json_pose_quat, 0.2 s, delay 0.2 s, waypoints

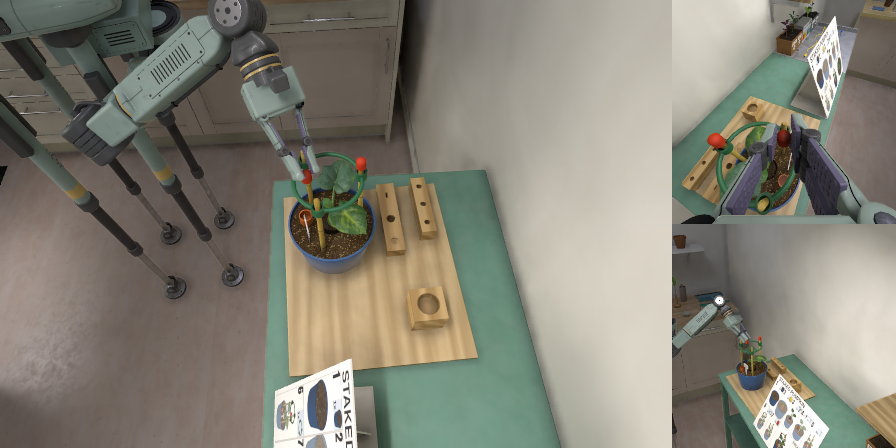R 466 -541 345, 17 -75 -64, -97 -23 1, 17. Base. Camera 430 -962 881, 10 49 -87, 97 -26 -4
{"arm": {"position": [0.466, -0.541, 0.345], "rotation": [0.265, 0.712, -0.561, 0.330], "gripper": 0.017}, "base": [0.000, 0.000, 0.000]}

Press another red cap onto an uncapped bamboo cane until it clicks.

{"arm": {"position": [0.469, -0.555, 0.343], "gripper": 0.000}}
